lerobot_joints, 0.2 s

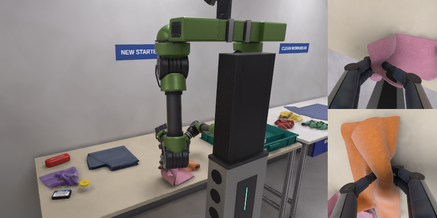R joints 4 8 67 57 -86 75, 487 -120 24, 0 29 -96, 1 -96 -29, 14, tips 0 -15 144, 12 16 145, -12 15 145. L joints -22 -20 113 24 -81 123, 300 108 90, -11 22 -97, 17 -96 -24, 1, tips 0 8 142, 12 -11 146, -12 -11 145. Torso joints 788. Base. Camera -757 762 815, 82 -49 -28, -51 -86 0
{"right_j1.pos": 4.3, "right_j2.pos": 7.6, "right_j3.pos": 67.4, "right_j4.pos": 56.5, "right_j5.pos": -85.7, "right_j6.pos": 74.9, "right_grip.pos": 11, "right_thumb_x.pos": 0.0, "right_thumb_y.pos": -15.2, "right_thumb_z.pos": 143.5, "right_index_x.pos": 11.5, "right_index_y.pos": 16.4, "right_index_z.pos": 144.9, "right_middle_x.pos": -11.5, "right_middle_y.pos": 15.3, "right_middle_z.pos": 144.8, "left_j1.pos": -22.1, "left_j2.pos": -20.2, "left_j3.pos": 113.0, "left_j4.pos": 24.2, "left_j5.pos": -81.4, "left_j6.pos": 122.7, "left_grip.pos": 1, "left_thumb_x.pos": 0.0, "left_thumb_y.pos": 7.5, "left_thumb_z.pos": 141.8, "left_index_x.pos": 11.5, "left_index_y.pos": -10.8, "left_index_z.pos": 145.7, "left_middle_x.pos": -11.5, "left_middle_y.pos": -10.7, "left_middle_z.pos": 145.4, "t1.pos": 788.0, "forward.pos": 0.0, "left.pos": 0.0, "turn_left.pos": 0.0}

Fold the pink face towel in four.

{"right_j1.pos": 4.4, "right_j2.pos": 7.7, "right_j3.pos": 67.3, "right_j4.pos": 56.6, "right_j5.pos": -85.7, "right_j6.pos": 74.9, "right_grip.pos": 0, "right_thumb_x.pos": 0.0, "right_thumb_y.pos": -6.8, "right_thumb_z.pos": 140.4, "right_index_x.pos": 11.5, "right_index_y.pos": 9.8, "right_index_z.pos": 143.0, "right_middle_x.pos": -11.5, "right_middle_y.pos": 9.9, "right_middle_z.pos": 143.3, "left_j1.pos": -22.0, "left_j2.pos": -20.2, "left_j3.pos": 112.9, "left_j4.pos": 24.2, "left_j5.pos": -81.5, "left_j6.pos": 122.6, "left_grip.pos": 0, "left_thumb_x.pos": 0.0, "left_thumb_y.pos": -4.4, "left_thumb_z.pos": 135.7, "left_index_x.pos": 11.5, "left_index_y.pos": 3.4, "left_index_z.pos": 139.5, "left_middle_x.pos": -11.5, "left_middle_y.pos": 1.5, "left_middle_z.pos": 140.0, "t1.pos": 788.0, "forward.pos": -0.1, "left.pos": 0.2, "turn_left.pos": 0.0}
